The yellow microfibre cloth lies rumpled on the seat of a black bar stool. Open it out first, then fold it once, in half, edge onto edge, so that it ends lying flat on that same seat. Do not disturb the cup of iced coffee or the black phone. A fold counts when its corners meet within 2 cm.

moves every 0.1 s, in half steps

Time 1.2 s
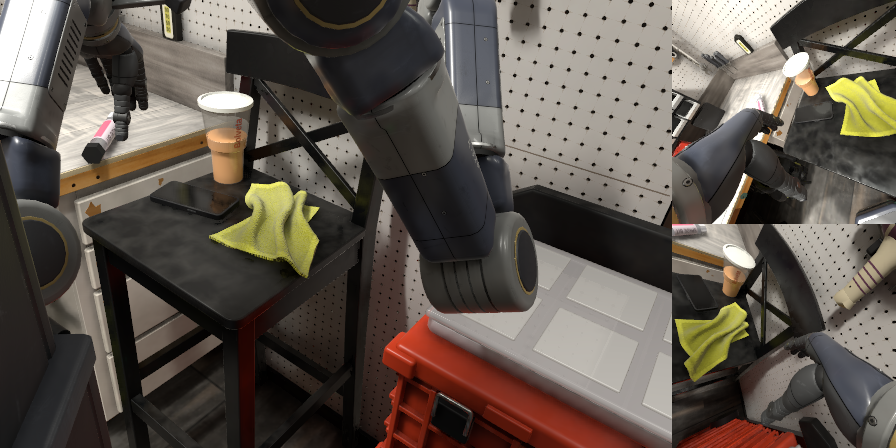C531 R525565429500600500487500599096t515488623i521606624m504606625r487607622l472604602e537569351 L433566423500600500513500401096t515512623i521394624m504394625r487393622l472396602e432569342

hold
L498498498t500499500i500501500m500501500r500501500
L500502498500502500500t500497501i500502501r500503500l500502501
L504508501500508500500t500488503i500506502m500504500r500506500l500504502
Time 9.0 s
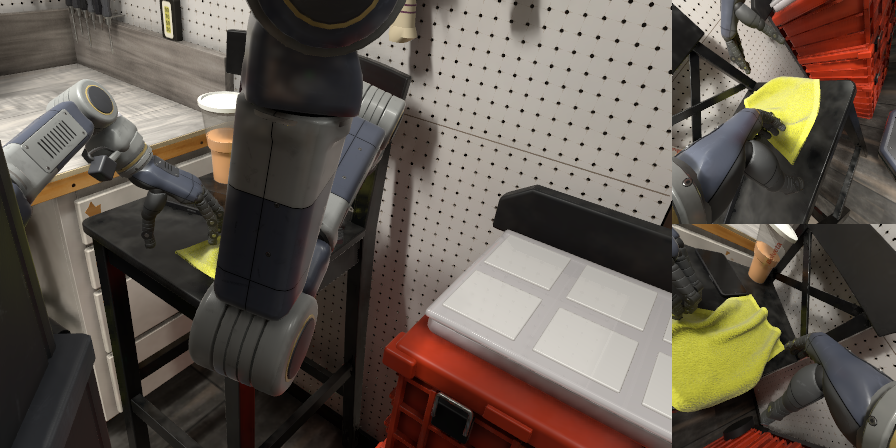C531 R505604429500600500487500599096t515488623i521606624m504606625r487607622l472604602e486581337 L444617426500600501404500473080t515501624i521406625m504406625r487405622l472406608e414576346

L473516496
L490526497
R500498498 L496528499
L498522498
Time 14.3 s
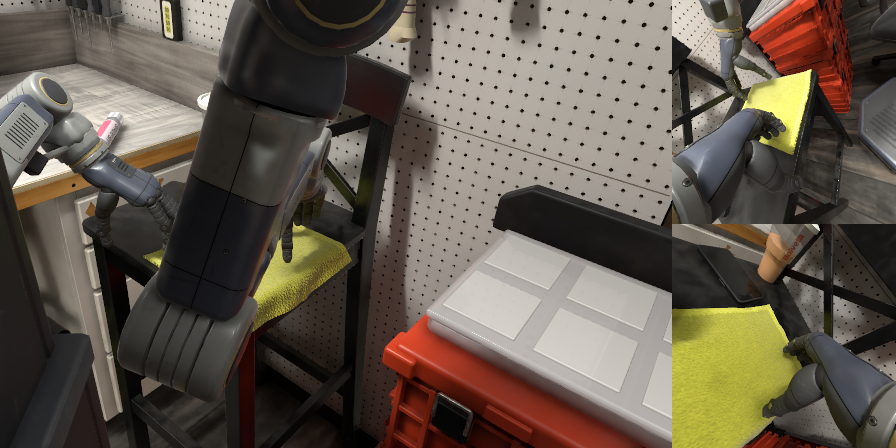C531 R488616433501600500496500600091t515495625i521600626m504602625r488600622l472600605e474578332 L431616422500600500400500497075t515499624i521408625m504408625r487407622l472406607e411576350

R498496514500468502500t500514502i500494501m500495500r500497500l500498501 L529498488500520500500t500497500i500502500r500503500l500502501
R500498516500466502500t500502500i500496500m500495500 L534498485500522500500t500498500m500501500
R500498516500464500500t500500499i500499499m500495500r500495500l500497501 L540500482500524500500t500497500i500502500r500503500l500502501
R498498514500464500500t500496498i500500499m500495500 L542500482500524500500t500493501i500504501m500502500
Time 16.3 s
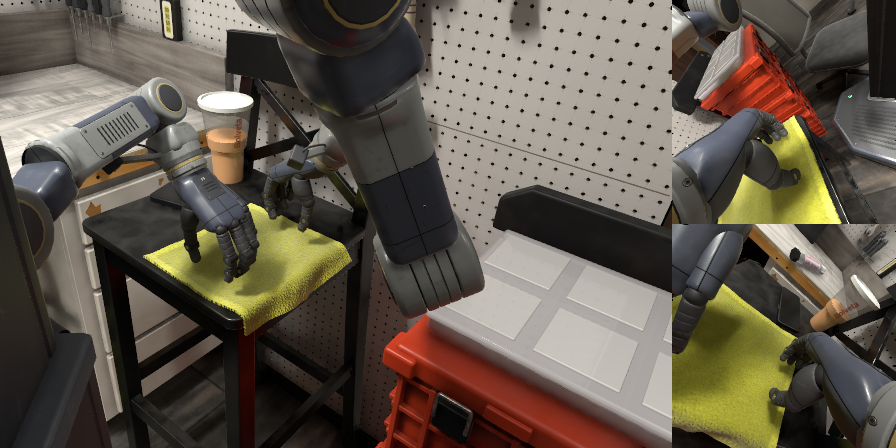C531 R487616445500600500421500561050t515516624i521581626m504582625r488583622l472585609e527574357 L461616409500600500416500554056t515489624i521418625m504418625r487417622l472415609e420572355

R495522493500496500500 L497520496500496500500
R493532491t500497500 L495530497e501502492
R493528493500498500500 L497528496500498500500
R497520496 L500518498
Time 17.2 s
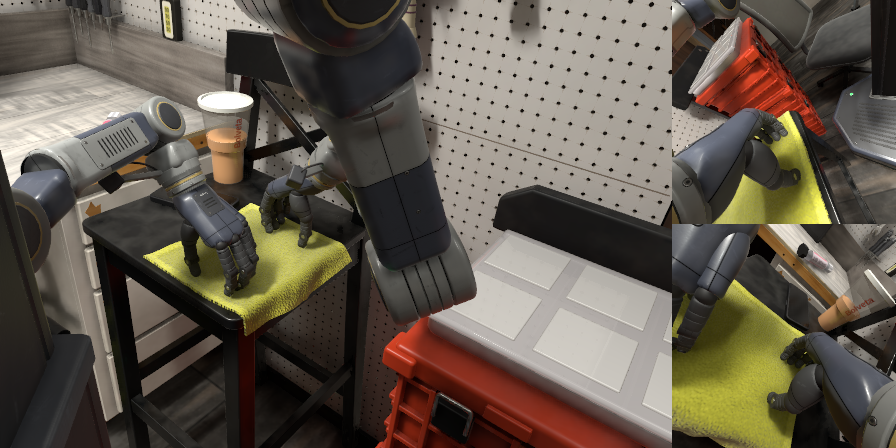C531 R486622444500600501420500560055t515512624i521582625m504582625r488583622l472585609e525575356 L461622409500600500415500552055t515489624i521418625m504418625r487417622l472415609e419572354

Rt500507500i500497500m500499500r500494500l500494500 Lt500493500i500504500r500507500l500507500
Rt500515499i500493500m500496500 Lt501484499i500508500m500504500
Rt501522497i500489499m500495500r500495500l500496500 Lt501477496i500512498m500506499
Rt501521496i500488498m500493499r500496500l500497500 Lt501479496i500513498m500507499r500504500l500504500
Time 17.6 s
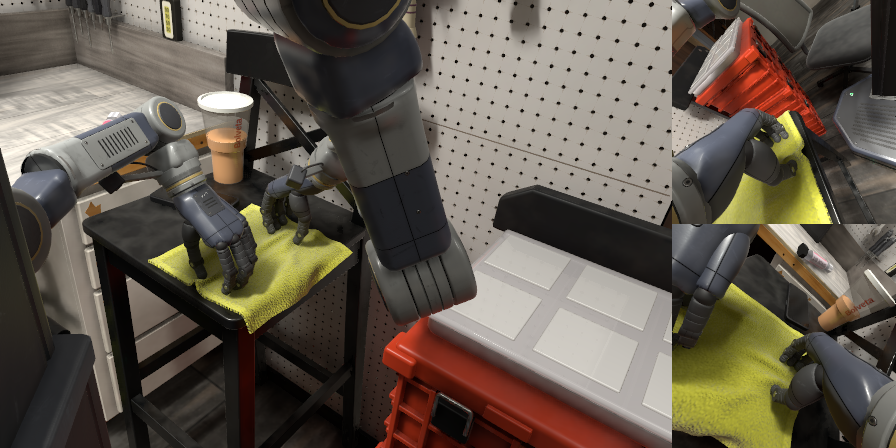C531 R486623444500600501420499560035t516527623i521575625m504578625r488577622l472579609e525575356 L461623409500600500415500553032t516472623i521426625m504423624r488424622l472422609e419572354

Rt501517496i500488498m500492499r500494500l500494500 Lt501487497i500510498m500508499r500506500l500506500
Rt500505499i500493499r500493500l500493500 Lt500499500i500505500m500505500r500507500l500507500
Rt500498501i500496500m500496500r500494500l500493500 Lt500504502m500503501r500506500l500506500
Rt499494502i500499501m500499501r500497500l500497500 Lt499506502i500500501r500503500l500502500
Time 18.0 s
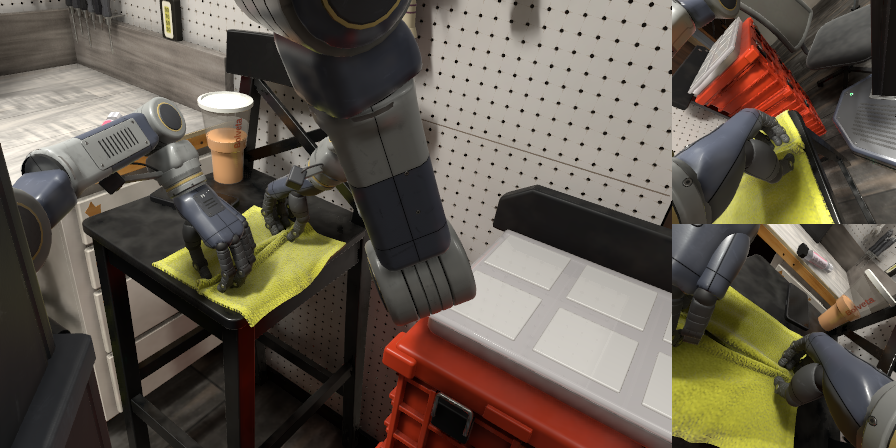C531 R486623444500600501420499560020t516535622i521568624m504571624r488569622l472571609e525575356 L461623409500600500415500552021t516467622i521432624m504429624r488431622l472429609e419572354

Rt499489502i500503501m500502501r500502500l500502500 Lt499510502i500497501m500498501r500498500l500497500
Rt499486502i500506501m500503501r500505500l500506500 Lt499512502i500494501m500497501r500494500l500494500
Rt499487502m500504501r500506500 Lt500512502i501493501m500496501r500494500
Rt499489502i500507501m499504501 Lt500510501i501493501
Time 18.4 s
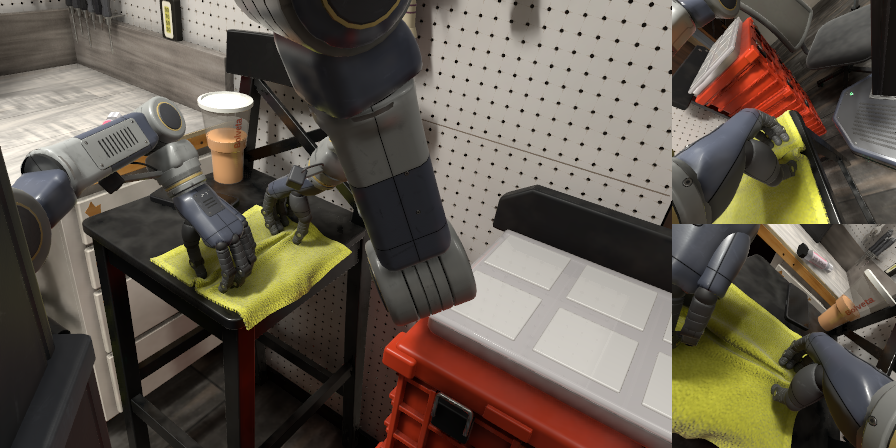C531 R486623444500600501420499560034t515523624i521571625m504573625r488574622l472576609e525575356 L461622409500600500415500552034t515477624i521429625m504427625r488426622l472424609e419572354

Rt500492501i501506501 Lt500508501i501494501m500496501
Rt500493501i501505501m499503501 L498506498500500500500t500507501i500495501
Rt500498501i500501501m500499501r500497500l501498500 Lt500501501i500499501m500500501r500502500l501502500
Rt500506500i500498500m500499500r500494500l501495500 L497506496t501492499i500502500m500501500r500506500l501505500
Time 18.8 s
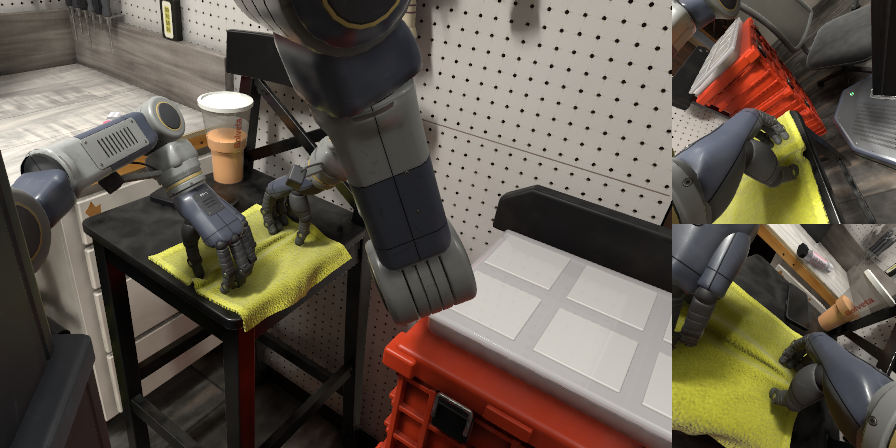C531 R486622444500600501420500560040t515519625i521574626m504574625r488574622l472575609e525575356 L461622409501600500415500552041t515482625i521426626m504426625r488426622l472425609e419572354

Rt501517497i500493499m500497499 Lt501482496i500508498m500504499
Rt502526493i500488497m500494498r500496500l500496500 Lt502474493i500513497m500507498l500504500
Rt502523494i500488498m500494499r500497500 Lt502478494r500502500
Rt501517494i500489497m500494499r500497500l500497500 Lt502482494i499511498m500507499r500503500l500503500
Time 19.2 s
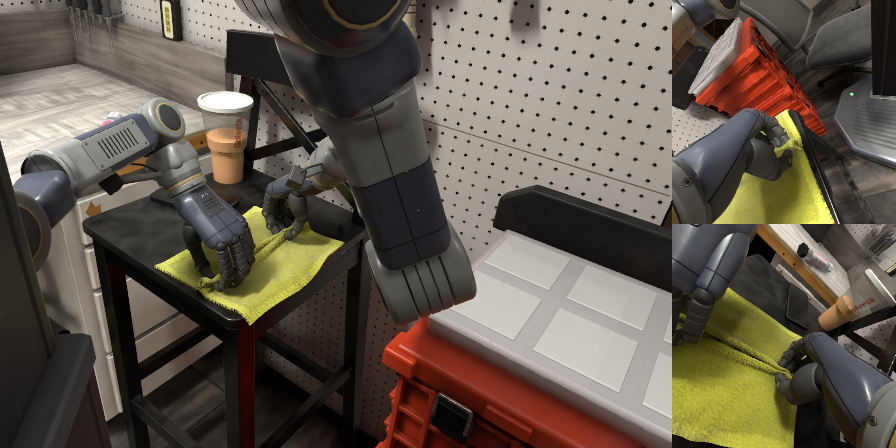C531 R486623444500600500420499560011t517541620i521566624m504568624r488568622l473571609e525575356 L461623409501600500415500552009t516458619i521436623m504433623r488432622l473429609e419572354

Rt500507499i500492499m500496500r500496500l500496500 Lt501492498m500505500r500504500l500504500
Rt500505499i500491499m500496500r500496500l500495500 Li500508499r500505500l500505500
Rt500503500i500492499 Lt500496499i500507499m500503500r500504500l500505500
Rt501510496i499488497m500494499r500496500l500496500 Lt501492497i500509498m500505499r500504500l500504500
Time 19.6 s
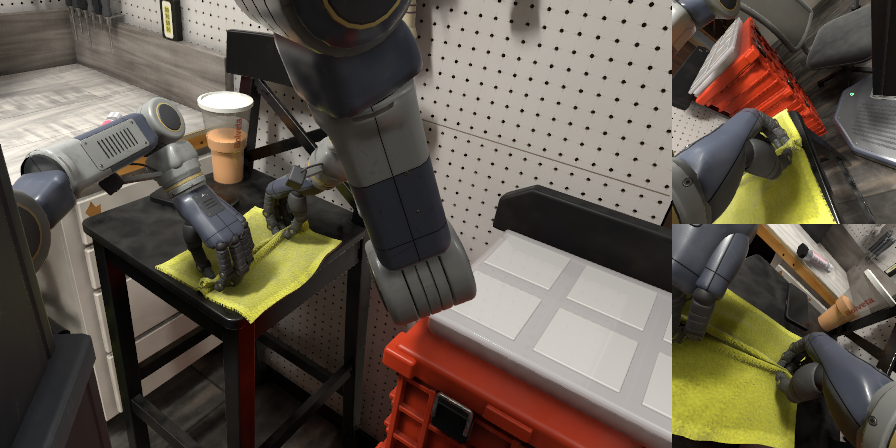C531 R486623444500600501420499560007t517543620i521564625m504565624r488564622l472566609e525575356 L461623409501600500415500552006t516458620i521438624m504436624r488437622l472435609e419572354

Rt501509497 Lt501492498r500503500l500503500
Rt502516492i499485495m500493498r500497500l500497500 Lt502485494i500513496m500506499
Rt502519491i500483494m501493498 Lt502480491i499516495m500507498r500502500l500502500
Rt502521490i500482494m501492498r500498500l500498500 Lt503478489i499517494m501508498r500502500l500502500
Rt502521489i499481493 Lt503478488i499518493m501508497r500503500l500502500
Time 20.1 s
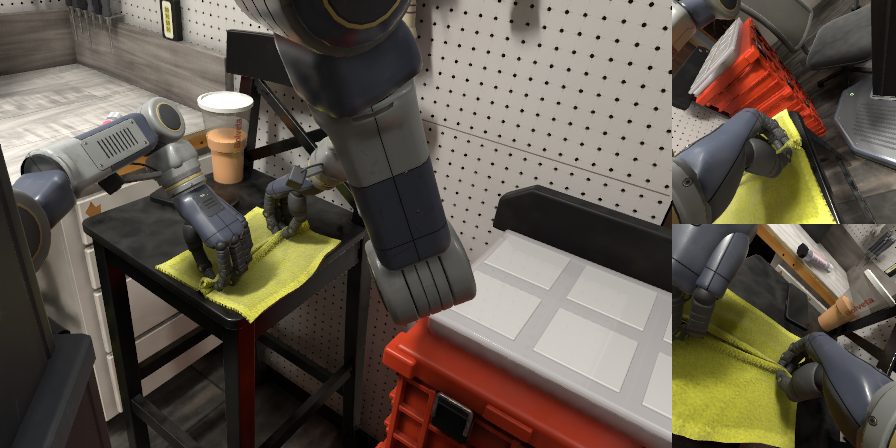C531 R486623444499600501420499560003t517545620i522564625m504563624r488560622l472562609e525575356 L461623409501600500415501552003t516456620i520438625m504439624r488440622l472439609e419572354

Rt502521489i499480493m500491497r500498500l500498500 Lt503477488i500519493m501509497r500503500l500502500
Rt502522489r500498500 Ll500502500
Rm500491497
Rt502523488i498479493m500491497l500499500 Lt502476487i499520493m500509497r500502500l500502500
Ri498478492m500490496r500499500l500498500
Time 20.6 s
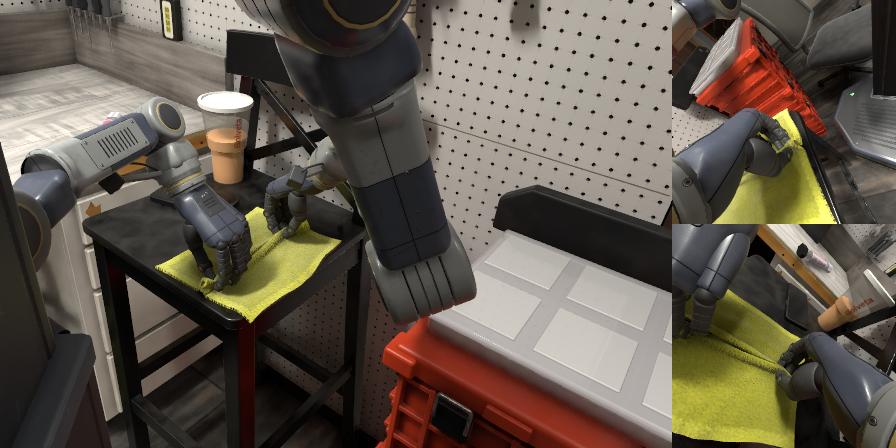C531 R486622444499600501420499560003t517545620i521563626m504562625r488558622l472560609e525575356 L461622409501600500415501552002t517456621i522439625m504440624r487443622l472441609e419572354

Rr500498500 Lm500510497
Rt502524487m501490496 Lt502474486i498520492m500510496r500502500l500501500
Lt502474487l500501500
R502496498l500499500 L497496496t502475487
R504482497i499478491 L500482498l500501500
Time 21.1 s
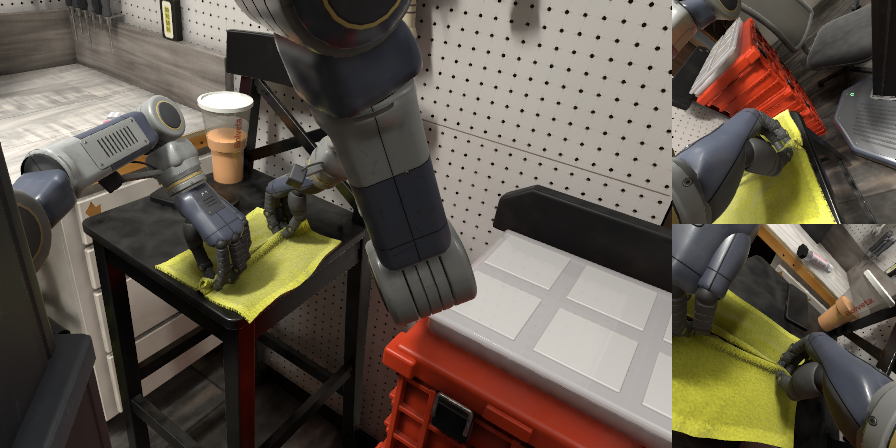C531 R486622444500600500420500560002t517545621i522564626m504561625r488556622l472558609e525575356 L461622409500600500415500552001t517456621i523439625m504441625r487445622l472443609e419572354

R508460497 L506462497t502477488i497520492m501509496r500502500l500501500
R512442496i498477491m501489496e521488507 L510444497t501478489i497519493m501509497
R516438496e526486510 L512436496t501479490
R516438496r500499500e524486511 L514438498500498498500t502480491m500508497
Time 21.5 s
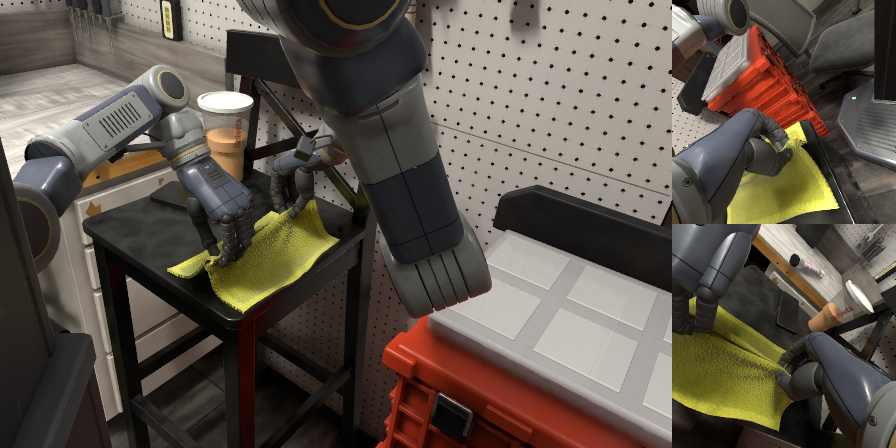C531 R489610443500600500420500560002t518545621i521563626m504560625r488556622l472557609e528573356 L464610409500600501415500552001t517456622i520439626m504441625r487446622l472444609e421571355

R523436495 L518438499495496491500t502481491i500518494l501501500
R531434494500502500500t502524487 L524434501490494483500t501482492i500517494r500501499
R531442494500504500500t502523488i499478492l500499500 L524442501489492481500t501484493i499516494m501507497l500502500
R525456494 L520456499490492483500t500486495i499515495r500502500
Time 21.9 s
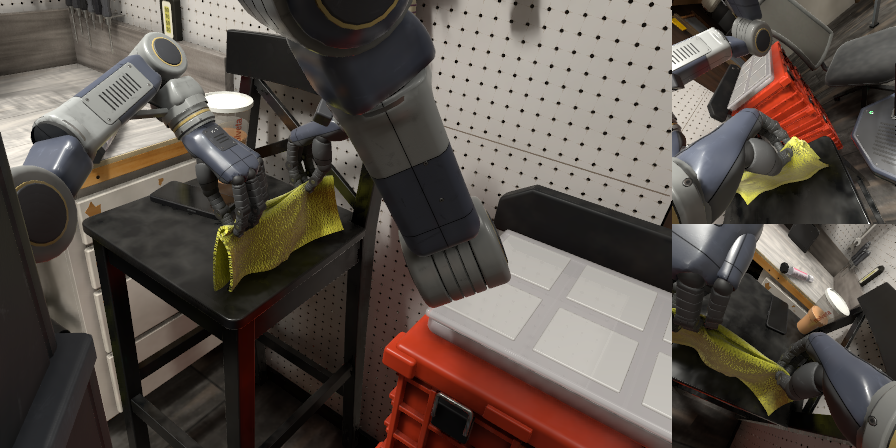C531 R496597443500600501421500561002t518545621i522563626m504560625r488555622l472557609e533571358 L470597409512599494413513548001t517456622i521439626m504441625r487447621l472445609e425568357

R514474496 L510474499494494489500t500488495i499514495r500501500
Rt501522489i498479492r500499500 Lt500489496m500506498
R498498498t501521489m500491496 Lt500489496i499513496
Rt501520490i498480492 Lt500490496i499512496
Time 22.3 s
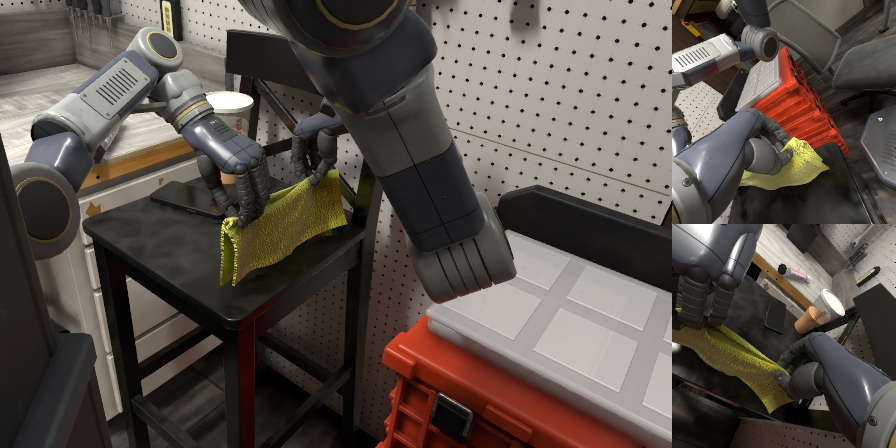C531 R497595442500600500421500561002t518545621i522563626m504560625r488554622l472556609e534570358 L471595409515599493413517546002t517457623i522440626m504442626r487447622l472446609e426568357

Rt501519491i498480493 L500500498t500491497r500501500
Ri498481493m501491497 Lt500492497i499510497
Lt500493498m500505498
Rt501518492l500499500 L497498496t500494498i499509497m500504498
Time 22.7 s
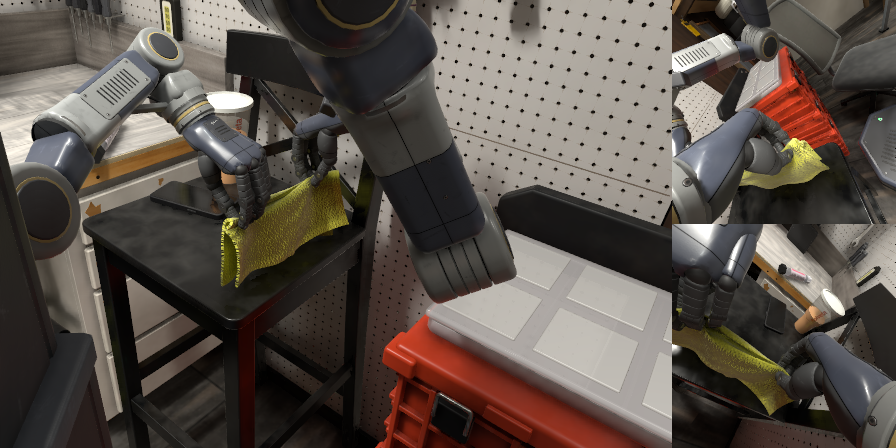C531 R497595442500600500421500561002t517544621i520563626m504560626r488554622l472556609e534570358 L471595409515599493413517546002t516458623i521441626m503442626r487448622l472446609e426568358

Ll500501500
Rt501517493i500482494m500492497 L499500496t500495499i499507498r500501500
Rt501516493r500499500 Lm501503499
Rt501515493i500483494 Lt500496499
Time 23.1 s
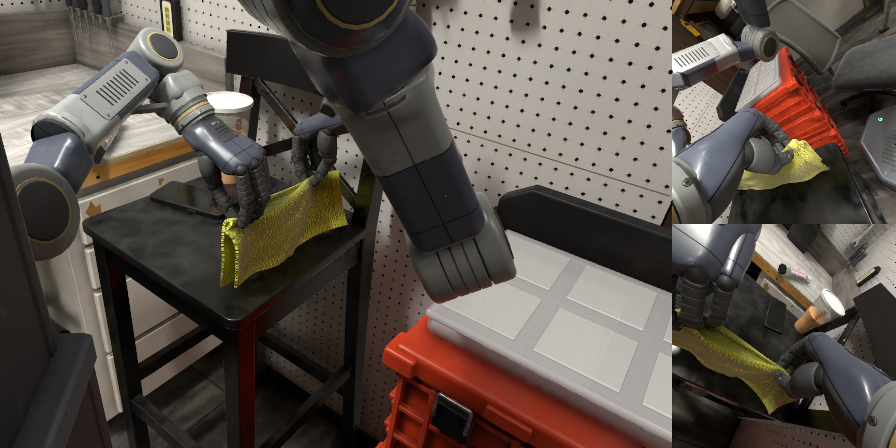C531 R497595442500600500421500561003t517544622i521563627m503560626r488554622l472556609e534570358 L471595409515599493413517546002t516459624i521441626m504442626r487448622l472447609e426568357

Rt500514494i499483494m501492497l501499500 Li500506498
Rm501493497 Lt499497499r500501500l501501500
Rt500513495i499484495 Lt499498499i500505498
Rt500512495 Li500504499
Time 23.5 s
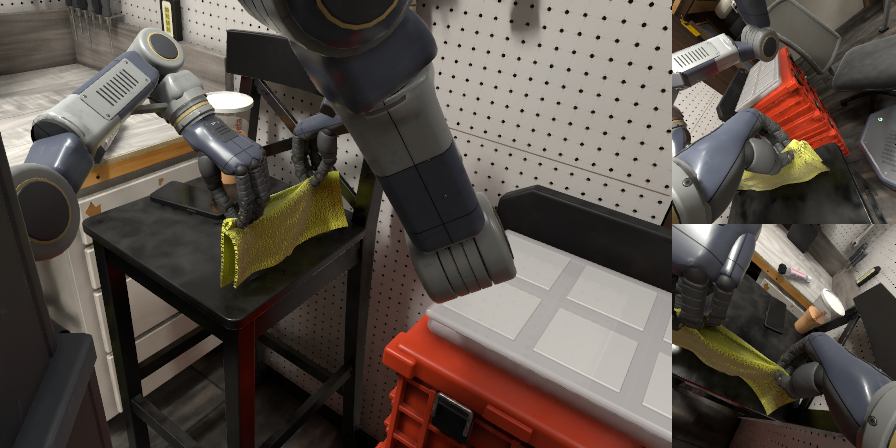C531 R497595442500600500421500561003t517544622i521563627m504560626r488553622l473555609e534570358 L471595409515599493413517546003t516461624i521442626m504443626r487449622l473448609e426568357

Lt499498499m500502499
Ri499485495
Rt499511496
Rt499510496i499486495
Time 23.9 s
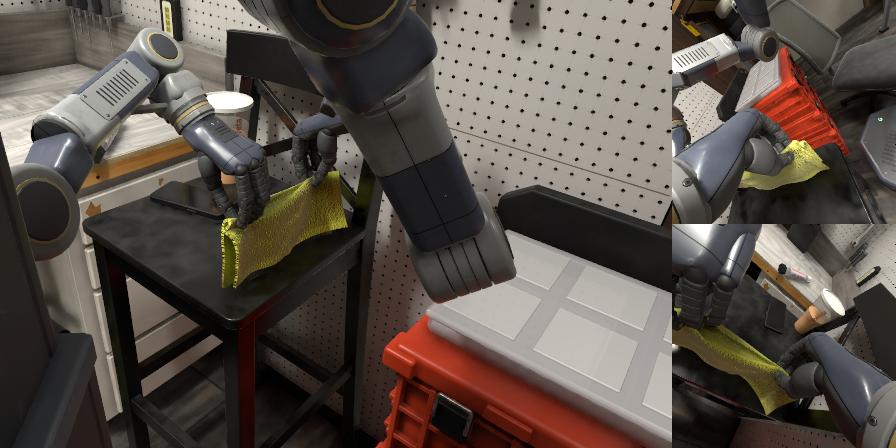C531 R497595442500600500421500561003t517544622i521563627m504560626r488553622l473555609e534570358 L471595409515599493413517546003t516461624i521443626m504443626r487449622l473448609e426568357

Rm500494497
Rt499509496
hold
Rt499510496
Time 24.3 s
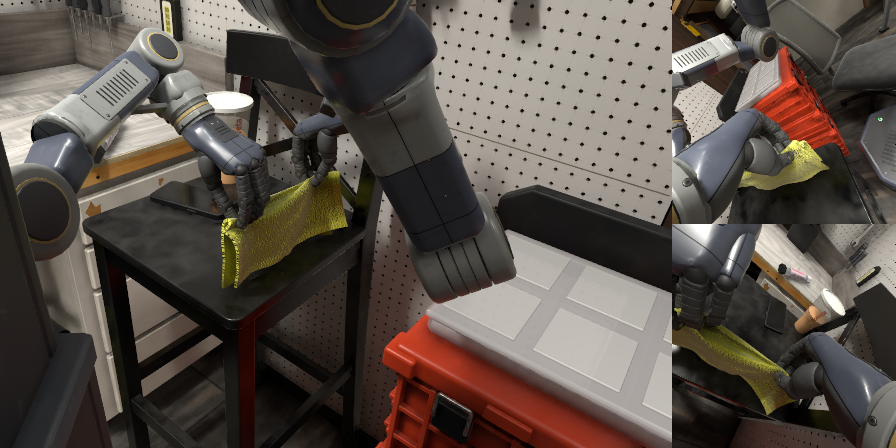C531 R497595442500600500421500561003t517543622i521563627m503560626r488553622l473555609e534570358 L471595409515599493413517546003t516461624i521443626m504443626r487449622l473448609e426568357

Rt500512495i499485495m501493497
Rt500514495i499484495
Rt500514494
hold
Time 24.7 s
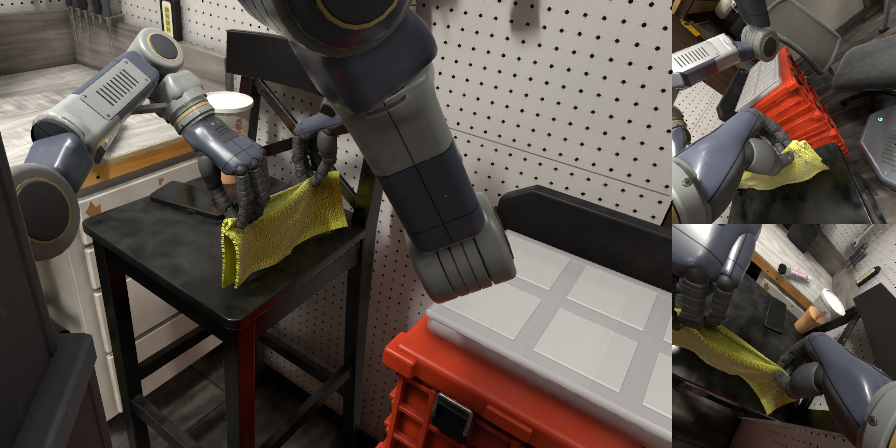C531 R497595442500600500421500561003t517544622i521563627m504560626r488553622l473555609e534570358 L471595409515599493413517546003t516461624i521443626m504443626r487449622l473448609e426568357

Rt500512495i499485495
Rt500511496m501494497
Rt499510496i499486495
hold
